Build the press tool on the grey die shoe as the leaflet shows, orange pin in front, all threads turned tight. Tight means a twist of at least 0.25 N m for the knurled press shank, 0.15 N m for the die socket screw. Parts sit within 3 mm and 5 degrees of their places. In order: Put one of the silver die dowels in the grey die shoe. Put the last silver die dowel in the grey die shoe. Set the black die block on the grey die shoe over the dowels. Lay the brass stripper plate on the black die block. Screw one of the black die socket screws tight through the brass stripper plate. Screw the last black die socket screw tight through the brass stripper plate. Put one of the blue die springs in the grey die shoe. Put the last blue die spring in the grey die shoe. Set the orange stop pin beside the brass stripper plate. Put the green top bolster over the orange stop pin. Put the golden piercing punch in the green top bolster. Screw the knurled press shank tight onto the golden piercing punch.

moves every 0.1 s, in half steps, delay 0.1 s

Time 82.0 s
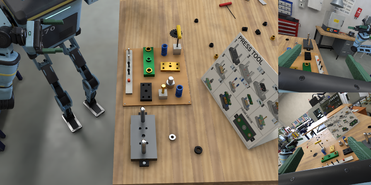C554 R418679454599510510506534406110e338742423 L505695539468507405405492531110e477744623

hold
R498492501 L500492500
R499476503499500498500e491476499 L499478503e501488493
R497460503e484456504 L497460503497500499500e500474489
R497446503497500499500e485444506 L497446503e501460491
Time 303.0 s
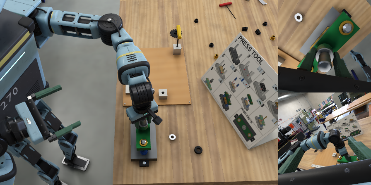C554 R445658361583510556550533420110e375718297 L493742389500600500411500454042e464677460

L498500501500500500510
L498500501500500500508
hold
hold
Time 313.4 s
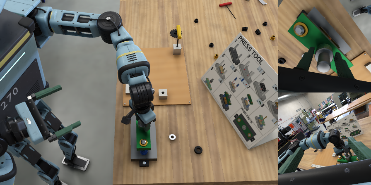C554 R444658361583510556550533420110e375718297 L493742389500600500436500577050e464675460

L500502500498416501500e500496500
L500500500497460499500
L500498500500490500500
hold
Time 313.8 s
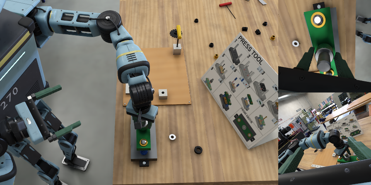C554 R445658361583510556550533420110e375718297 L492742389500600500408500538050e464674460

L500500500500500500460
L500500500500500500460
L500500500500500500460
L498500501500502500490
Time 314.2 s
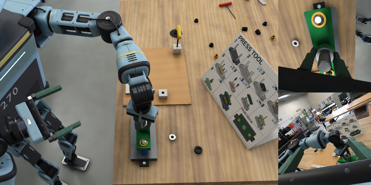C554 R445658361583510556550533420110e375718297 L493742389500600500407500538042e464674460

L498500501500502500490
L498500501500500500490
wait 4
L498500501500546500500
L498500501502592499500
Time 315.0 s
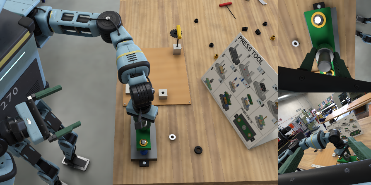C554 R445658361583510556550533420110e375718297 L493742389500600500407500538041e464674460

L498500501502608499500e503502501
L498500501502612499500
L498500501502612499500
L498500501502610499500e498502501
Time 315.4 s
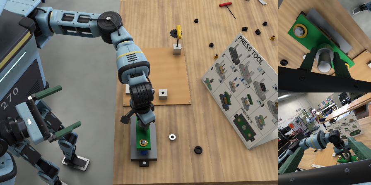C554 R445658361583510556550534420110e375718297 L493742389500600500459500591041e464675460

L498500501502610499500
L498500501502612499500
L498500501502612499500e500502500
L498500501502610499500
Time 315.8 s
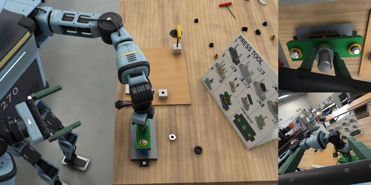C554 R445658361583510556550533420110e375718297 L493742389500600500540500592041e464676460

L498502501502610499500
L498502501502610499500e501500497
L498502501502610499500
L498502501504610498500
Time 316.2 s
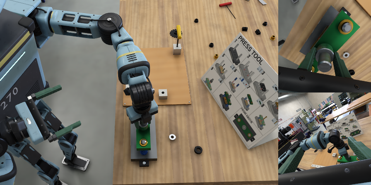C554 R445658361583510556550533420110e375718297 L493742389500600499595500532041e464676461

L498502501504610498500
L500502500502610499500e500498500
L500502500502610499500
L500502500501610497500
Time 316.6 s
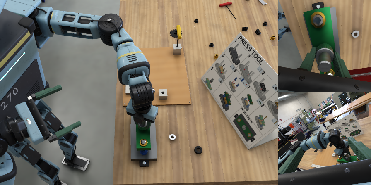C554 R445658361583510556550533420110e375718297 L493742389499600500587501451041e464677460

L500502500499610498500
L500502500500610500500e500498504
L500502500499610498500
L500502500499610498500
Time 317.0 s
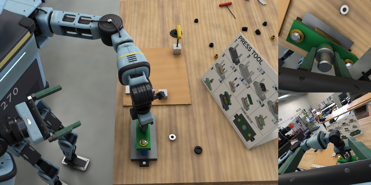C554 R445658361583510556550533420110e375718297 L493742389499600500523501403041e464677460

L500500500500610500500
L500500500500610500500e499498503
L498500501500610500500
L498500501502602499500
